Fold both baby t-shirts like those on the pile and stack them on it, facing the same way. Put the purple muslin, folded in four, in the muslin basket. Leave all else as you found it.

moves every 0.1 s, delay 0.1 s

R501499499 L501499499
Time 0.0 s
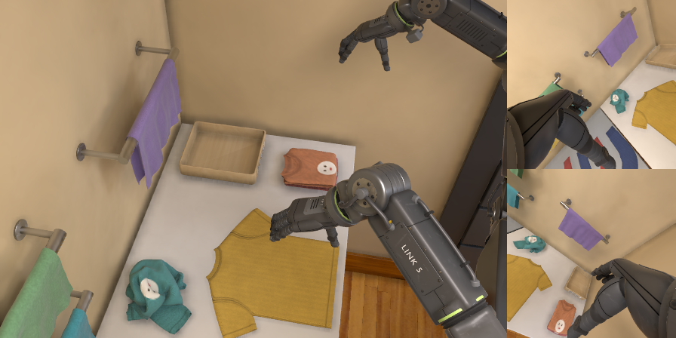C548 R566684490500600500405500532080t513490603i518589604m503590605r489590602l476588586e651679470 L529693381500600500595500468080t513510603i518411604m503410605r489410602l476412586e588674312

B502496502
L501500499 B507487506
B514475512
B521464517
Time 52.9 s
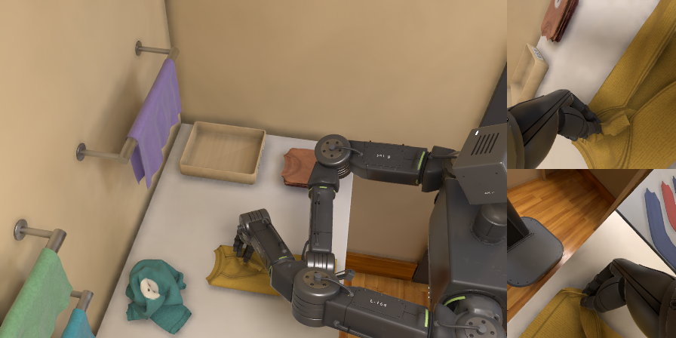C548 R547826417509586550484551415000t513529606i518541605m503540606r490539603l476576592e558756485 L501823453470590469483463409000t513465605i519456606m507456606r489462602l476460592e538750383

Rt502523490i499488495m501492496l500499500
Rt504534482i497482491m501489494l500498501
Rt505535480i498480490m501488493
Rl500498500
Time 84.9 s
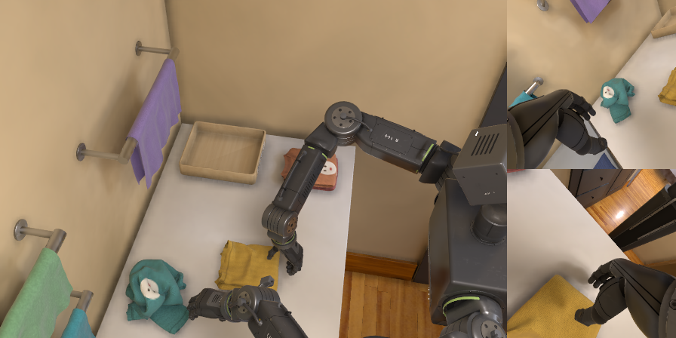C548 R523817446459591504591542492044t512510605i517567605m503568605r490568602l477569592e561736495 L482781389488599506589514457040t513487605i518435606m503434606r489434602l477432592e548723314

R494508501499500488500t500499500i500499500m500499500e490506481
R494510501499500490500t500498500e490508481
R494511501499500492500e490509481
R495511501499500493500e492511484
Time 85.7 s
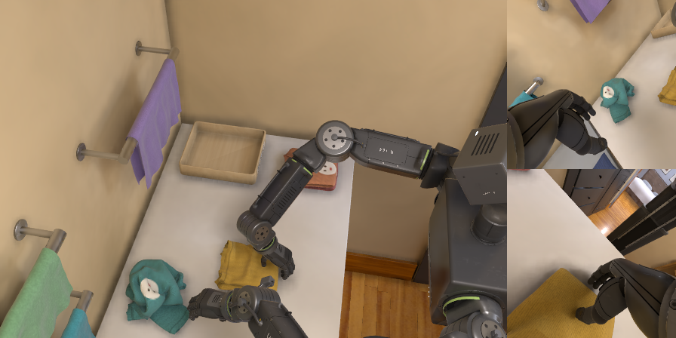C548 R519825446478598502597522491042t512512605i517566605m503567605r490567602l477569592e556741484 L483781389488599506589514457040t513487605i518435606m503434606r489434602l477432592e548723314

R501506501
R501504501
R501504501
hold
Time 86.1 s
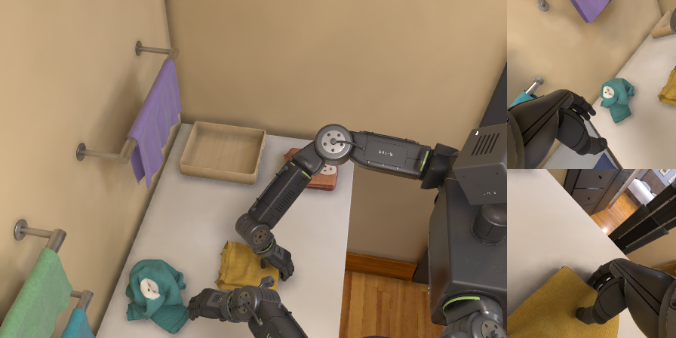C548 R519827446479598502597521491042t512512605i517566605m503567605r490567602l477569592e556742483 L483781389488599506589514457040t513487605i518435606m503434606r489434602l477432592e548723314

hold
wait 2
R501499500500500499500
hold
hold
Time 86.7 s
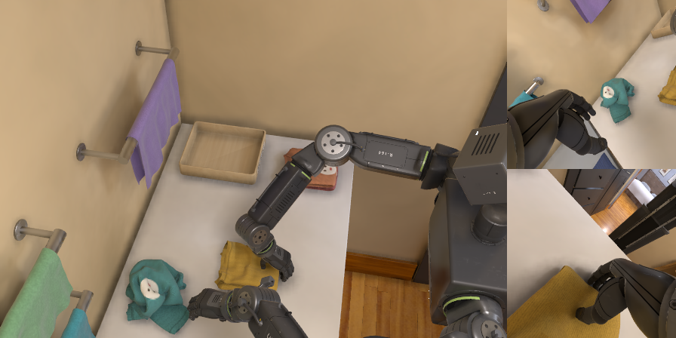C548 R519827446479598502597521491042t512512605i517566605m503567605r490567602l477569592e556743482 L483781389488599506589514457040t513487605i518435606m503434606r489434602l477432592e548723314

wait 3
R501500501t500505500i500495500m500495500r500495500l500496500
R501501501499500501500
Rt500505500i500495500m500495500r500495500l500496500
R501501501t500505500i500495500m500495500r500495500l500496500
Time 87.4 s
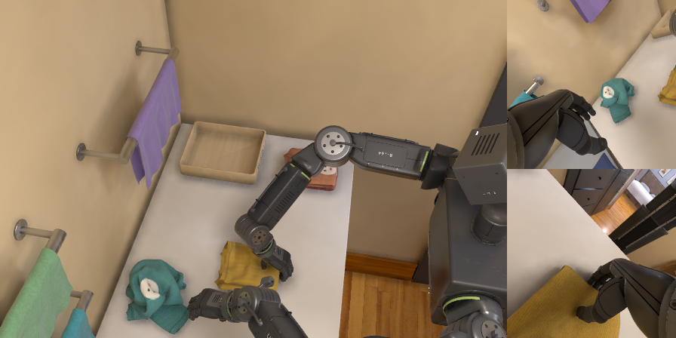C548 R519827446479598502597521491034t512516605i517562605m503562605r490563602l477565592e556743483 L483781389488599506589514457040t513487605i518435606m503434606r489434602l477432592e548723314

R500501500t500505500i500495500m500495500r500495500l500496500
Rt500505500i500495500m500495500r500495500l500496500
R499501500500500501500t500505500i500495500m500495500r500495500l500495500
Rt500506500i500495500m500495500r500495500l500495500
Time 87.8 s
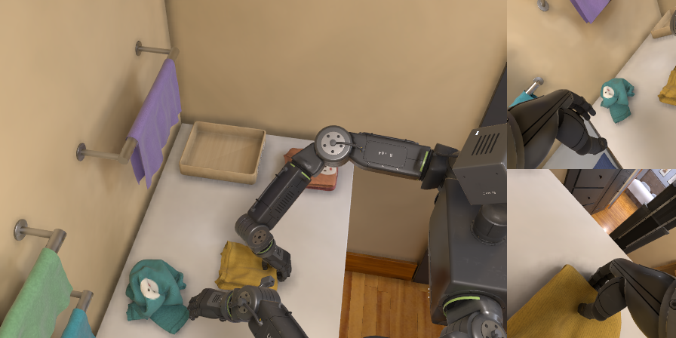C548 R519828446479598502597521491024t513520605i517556605m503557605r490557602l476560592e556743483 L483781389488599506589514457040t513487605i518435606m503434606r489434602l477432592e548723314

R499501501t500506500i500495500m500495500r500495500l500495500
R499501501500500501500t500507499i500495500m500495500r500495500l501494500
R499501501t500508499i500494500m500494500r500495500l501494500
R498501501500500501500t500508499i500494500m500494500r500494500l500494500
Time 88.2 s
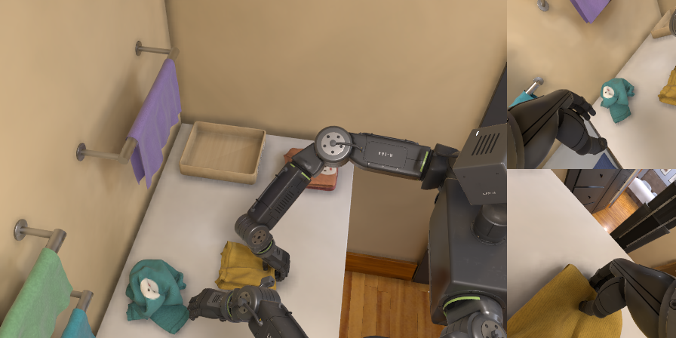C548 R518828446478597502597522491015t512523605i517551606m503551606r490551602l477553592e556743483 L483781389488599506589514457040t513487605i518435606m503434606r489434602l477432592e548723314

R498501501i500494499m500494499r500494500l500494500
R498502501500500501500t501502499i500493499m500494499r500494500l500494500
R498502501i500493499m500494499r500494500l500494500
R498502501500500501500i500494499m500494500r500494499l500494500
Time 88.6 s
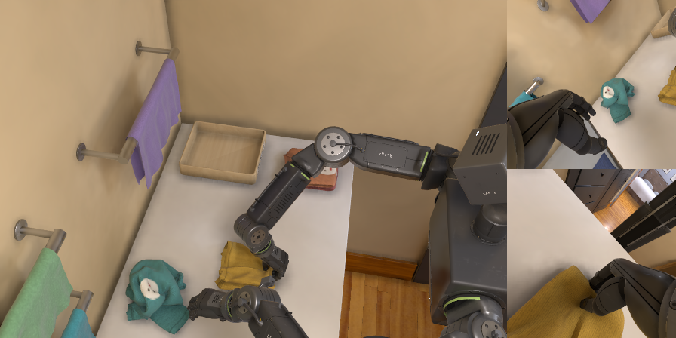C548 R517828446477597502597523491007t512525605i518545606m503545605r490544603l477546592e556744482 L483781389488599506589514457040t513487605i518435606m503434606r489434602l477432592e548723314

R497501501i500494499m500495500r500495499l500495500
R497501501500500501500t501508498i500496499m500498499
R498501501t502522493i499490496m501496497
Rt504534486i498484492m501492495
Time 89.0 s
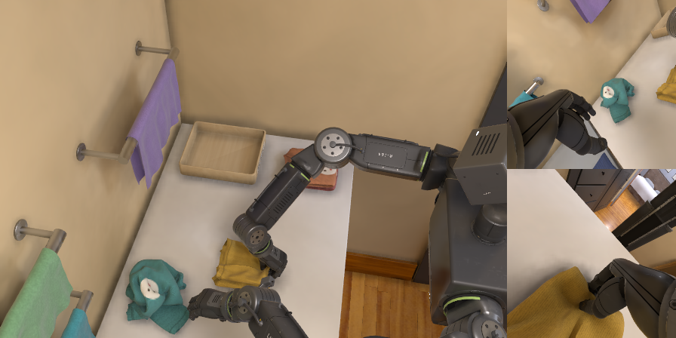C548 R516828446476597502597524491004t512524605i518541605m503541606r489539602l476540592e556744482 L483781389488599506589514457040t513487605i518435606m503434606r489434602l477432592e548723314

Rt505536483i498482491m501491495
hold
Ri498481490m502489495
Rt505534482
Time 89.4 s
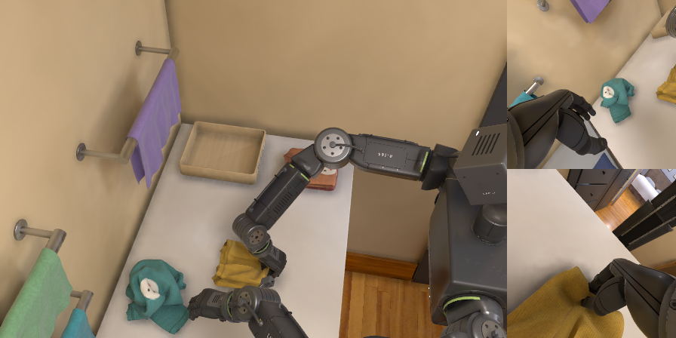C548 R516828446475597502597525491000t512528604i517542605m502541605r489539602l476540592e556744482 L483781389488599506589514457040t513487605i518435606m503434606r489434602l477432592e548723314

Rt505535482i498480489
Rm503489494
hold
R501501501500500500500
R500498501500500502500
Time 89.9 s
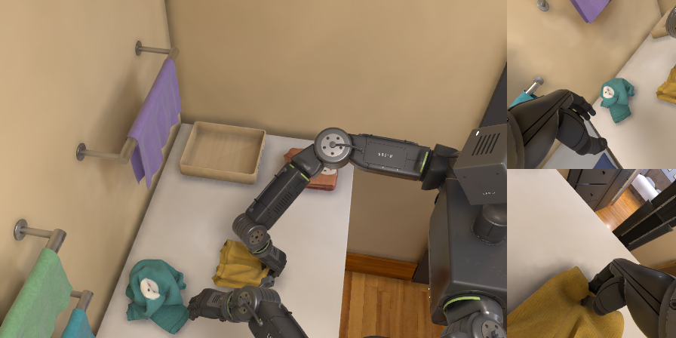C548 R516828446475597502597525491000t512529604i518542605m503541606r489539602l476540592e556744482 L483781389488599506589514457040t513487605i518435606m503434606r489434602l477432592e548723314

R500495501501500504500
R499491501501500506500
R498487501501500507500
R498484501501500508500e504481506
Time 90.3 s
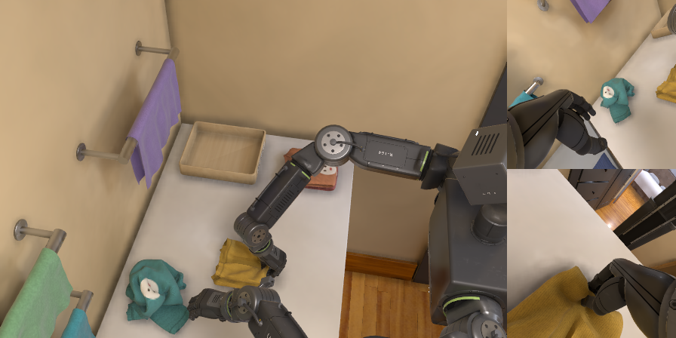C548 R515826446470595503595530492000t513529604i518542605m503541606r489539602l476540592e556741484 L482781389488599506589514457040t513487605i518435606m503434606r489434602l477432592e548723314

R498481501501501509500
R499479501501501509500
R498476501501501509500
R498474501501501509500
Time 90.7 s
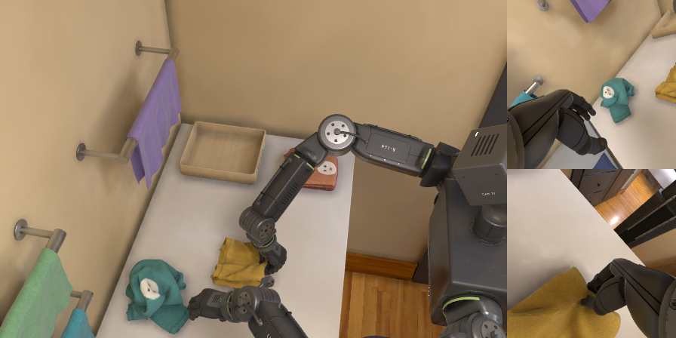C548 R514819447460592504591540492000t513529604i518542605m503541606r489539602l476540592e558733486 L483781389488599506589514457040t513487605i518435606m503434606r489434602l477432592e548723314

R498471501501501509500
R498469501501501509500e508476506
R499467501501501508500e508476505
R500467501501502507500e508477504
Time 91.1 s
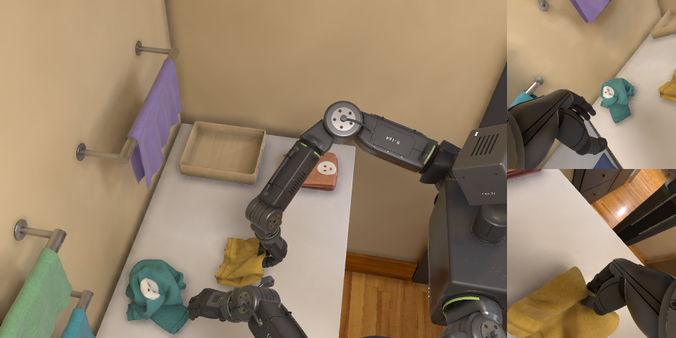C548 R512809447450587506586550491000t513529604i518542605m503541606r489539602l476540592e561725489 L483781389488599506589514457040t513487605i518435606m503434606r489434602l477432592e548723314

R501468500500504506500e508479504
R501469500500506504500
R502470501500508502500
R504472502500508500500
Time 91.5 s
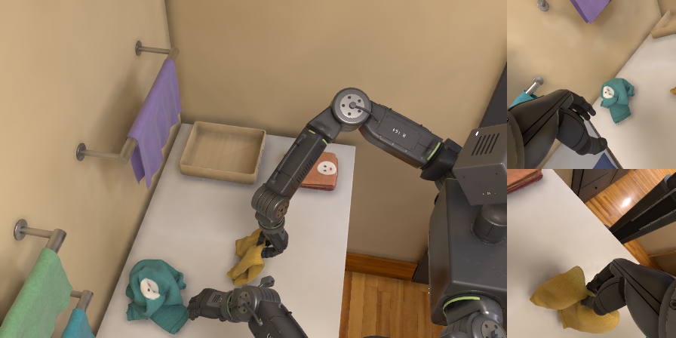C548 R512798447445583509582556487000t513529604i518542605m503541606r489539602l476540592e564717491 L483781389488599506589514457040t513487605i518435606m503434606r489434602l477432592e548723314

R505473503500509500500
R505475503500508500500
R506476504500508500500e507487501
R506479504500507500500
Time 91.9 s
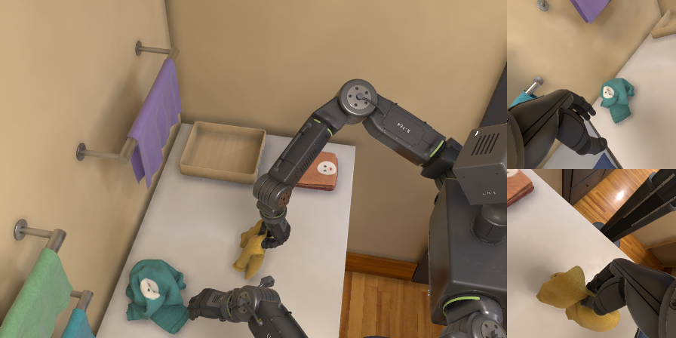C548 R513789448446583514580556479000t512529604i518542605m503541606r489539602l476540592e567713492 L483781389488599506589514457040t513487605i518435606m503434606r489434602l477432592e548723314

R506482503500506500500
R504488502
R502494501
hold
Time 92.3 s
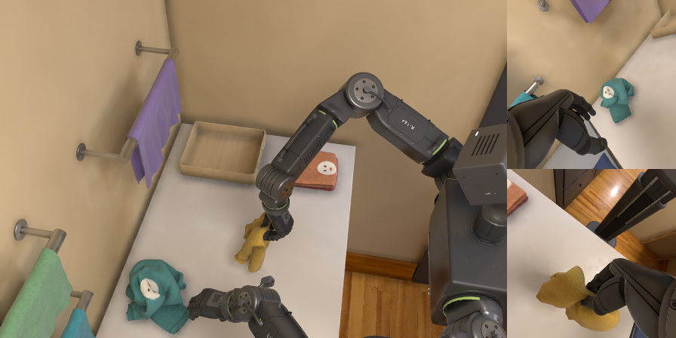C548 R515783449447583517579556474000t512529604i518542605m503541606r489539602l476540592e569710493 L483781389488599506589514457040t513487605i518435606m503434606r489434602l477432592e548723314

hold
hold
hold
hold
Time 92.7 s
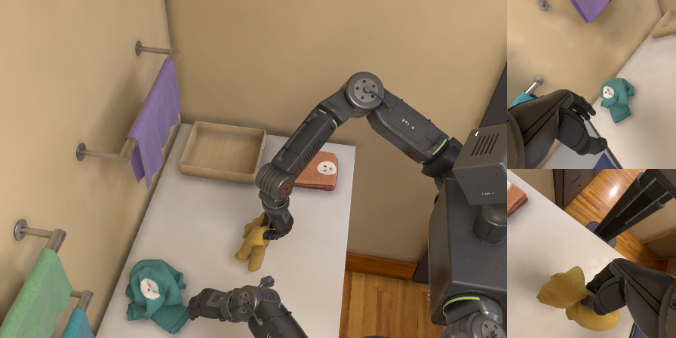C548 R514783449447583518579556474000t512529604i518542605m503541606r489539602l476540592e569710493 L483781389488599506589514457040t513487605i518435606m503434606r489434602l477432592e548723314

hold
hold
hold
hold
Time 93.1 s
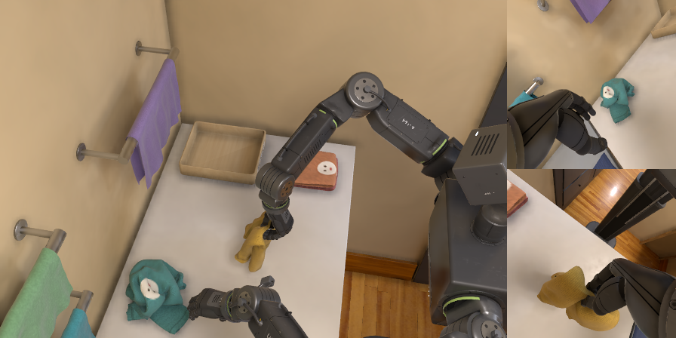C548 R514783449447583518579556474000t512529604i518542605m503541606r489539602l476540592e569710493 L483781389488599506589514457040t513487605i518435606m503434606r489434602l477432592e548723314

hold
R503498502499504500500
R505497504498508499500
R506496506497510499500
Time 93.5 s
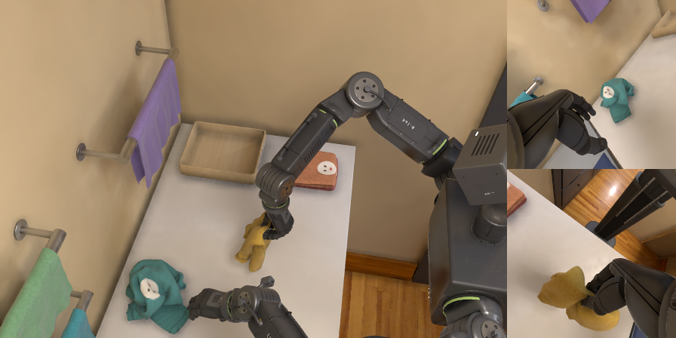C548 R515783449448584519578555470000t512529604i518542605m503541606r489539602l476540592e569710494 L483781389488599506589514457040t513487605i518435606m503434606r489434602l477432592e548723314

R507496507497511498500
R507495508497512498500
R507495508497513498500e505498506
R507495508496514498500e506498507
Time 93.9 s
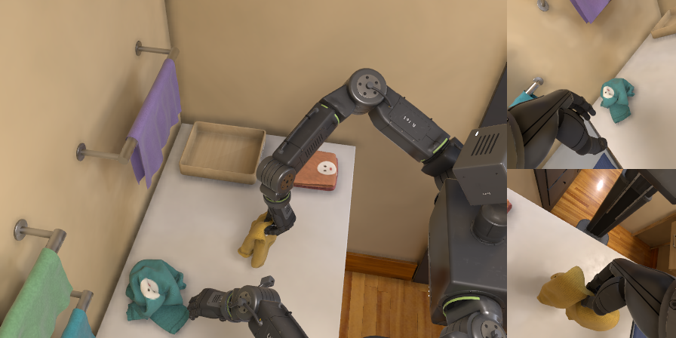C548 R517781452453585523574552457000t512529604i518542605m503541606r489539602l476540592e571710497 L483781389488599506589514457040t513487605i518435606m503434606r489434602l477432592e548723314

R507496508496515498500e506499508
R507495509496515497500e507500509
R507495511496516497500e507501510
R507495511495516497500e508501511
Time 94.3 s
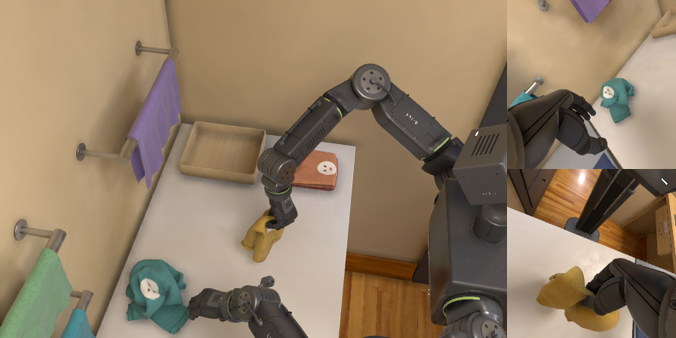C548 R519780455461588526566547442000t512529604i518542605m503541606r489539602l476540592e574709500 L483781389488599506589514457040t513487605i518435606m503434606r489434602l477432592e548723314

R507495512495517497500e509501512
R507495512495517497500e509501512
R507495513495518497500e510501512
R507495514495518497500
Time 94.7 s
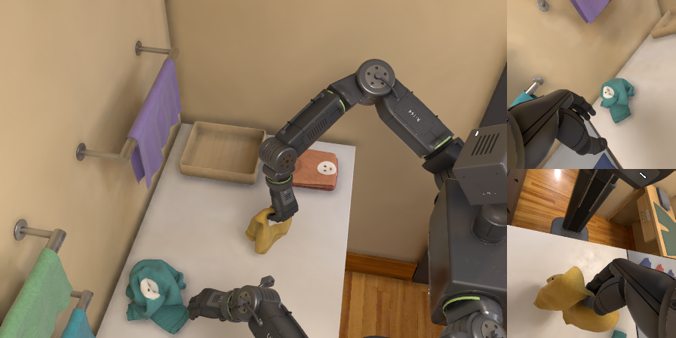C548 R522778460470591528554541426000t512529604i518542605m503541606r489539602l476540592e578709505 L483781389488599506589514457040t513487605i518435606m503434606r489434602l477432592e548723314

R507495514495519497500
R507495515495519497500
R507496515495519497500
R507496516495519497500e513511518
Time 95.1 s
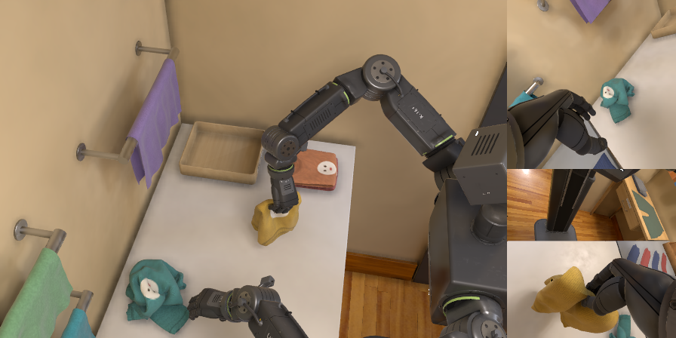C548 R524777465480594528537534413000t512529604i518541605m503541606r489539602l476540592e582710510 L483781389488599506589514457040t513487605i518435606m503434606r489434602l477432592e548723314

R507496517494520497500e514511518
R507496518494521497500
R506496519494521497500
R507496518494521497500
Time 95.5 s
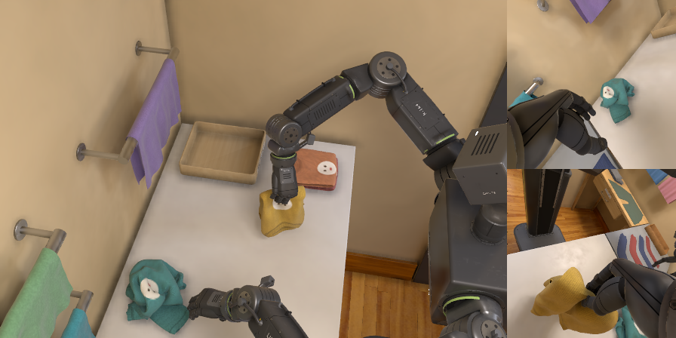C548 R526776471490596525515526405000t511529604i518541605m503541606r489539602l476540592e588713516 L483781389488599506589514457040t513487605i518435606m503434606r489434602l477432592e548723314

R507496519494521496500e516513516
R507497519494521496500
R507497520494521497500
R507498521495521500500
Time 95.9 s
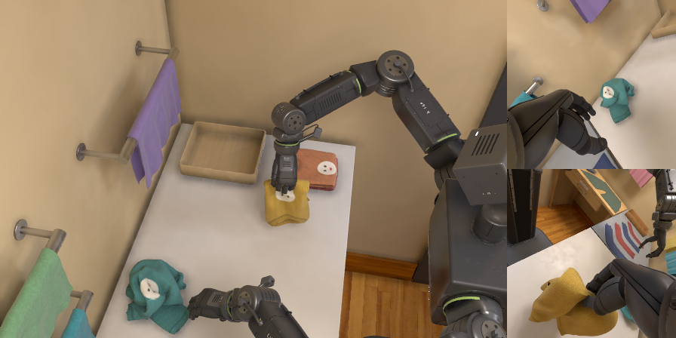C548 R528775478500598519491519402000t511529604i518541605m503541606r489539602l476540592e595717522 L483781389488599506589514457040t513487605i518435606m503434606r489434602l477432592e548723314

R507498521495520502500e526516518
R507497522495520504500
R506497524495520504500
R506498526495520505500e529520515
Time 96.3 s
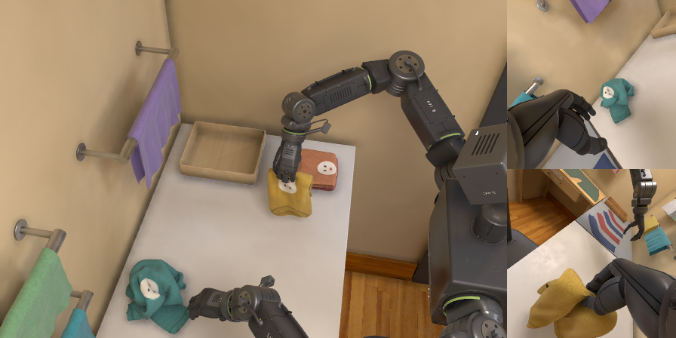C548 R530774486501599512466512407000t511529604i518541605m503541606r489539602l476540592e605722528 L483781389488599506589514457040t513487605i518435606m503434606r489434602l477432592e548723314

R505498526495520505500
R504498527495520505500
R503498527495520505500
R503499527495520505500
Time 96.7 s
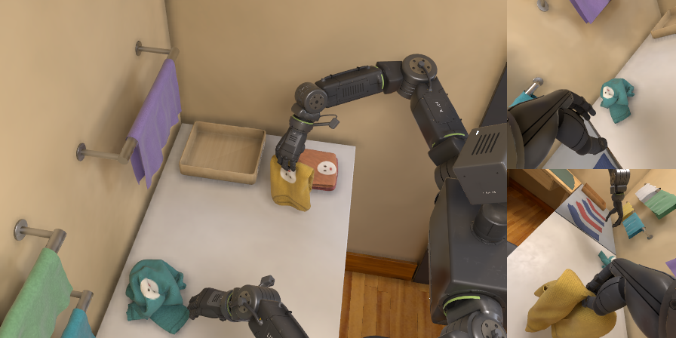C548 R531774495497600506444503417000t511529604i518541605m503541607r489539602l476540592e615729533 L483781389488599506589514457040t513487605i518435606m503434606r489434602l477432592e548723314

R503499528495520505500
R503499528495520505500
R503498528495520505500
R502498527495519505500
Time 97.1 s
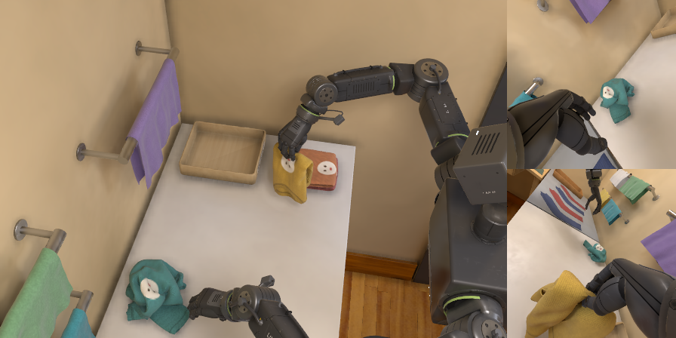C548 R532774505492600501426495433000t511529604i518541605m503542607r489539602l476540592e624734535 L483781389488599506589514457040t513487605i518435606m503434606r489434602l477432592e548723314

R502498526496519505500
R502498525496519505500
R502499524496519505500
R502499522496518505500
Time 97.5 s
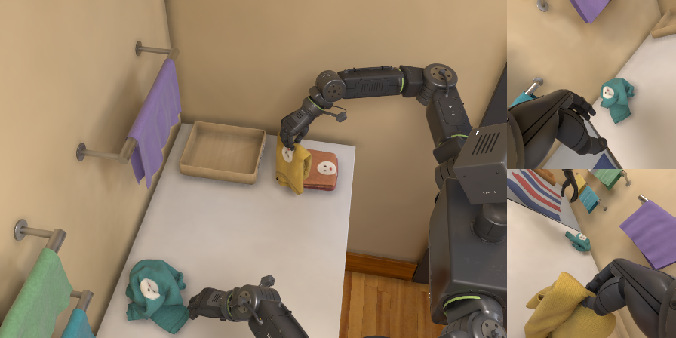C548 R532773514486599497413487453000t510529604i518541605m503542607r489539602l476540592e631739535 L483781389488599506589514457040t513487605i518435606m503434606r489434602l477432592e548723314

R503499521496518504500
R503499519496517504500
R503499518496517504500
R503499517498514505500
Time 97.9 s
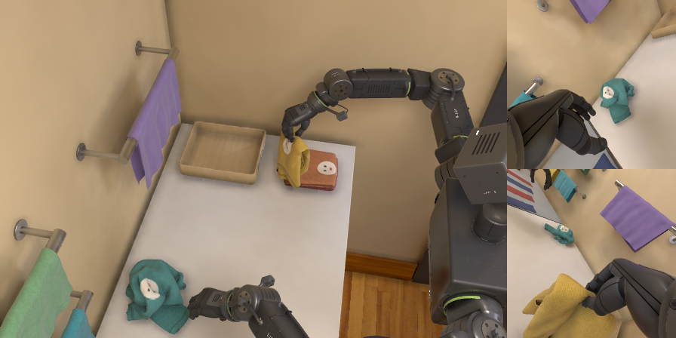C548 R532773522481598495406480473000t510529604i518541605m503542607r489539602l476540592e636742535 L483781389488599506589514457040t513487605i518435606m503434606r489434602l477432592e548723314

R504499516499512504500
R504500515500511504500
R503501514500510504500
R503501513500510504500
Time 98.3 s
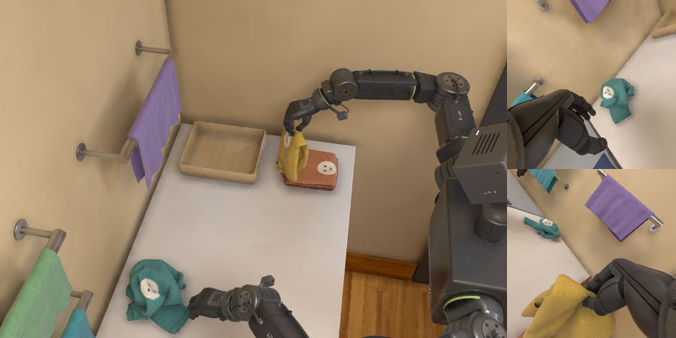C548 R533774528475597497404475487000t510529604i518541605m503542607r489540602l476540592e640745535 L483781389488599506589514457040t513487605i518435606m503434606r489434602l477432592e548723314

R503501512500510504500
R503501511500509503500
R503501511500509503500e505507498
R502501510500508503500
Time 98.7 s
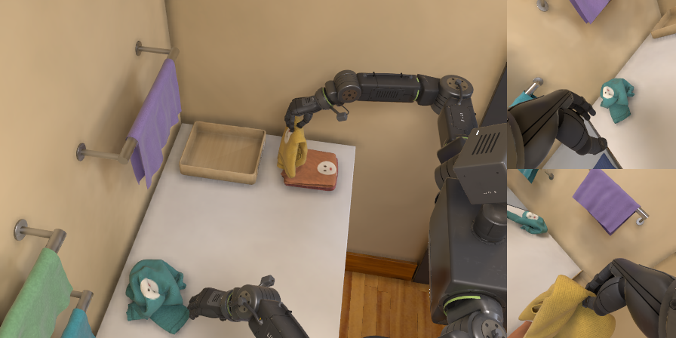C548 R533774532471596500404471498000t510529604i518541605m503542607r489540602l476540592e642747534 L483781389488599506589514457040t513487605i518435606m503434606r489434602l477432592e548723314

R502502509501508503500
R502502508501508503500
R503502507500508503500
R503501507500507503500
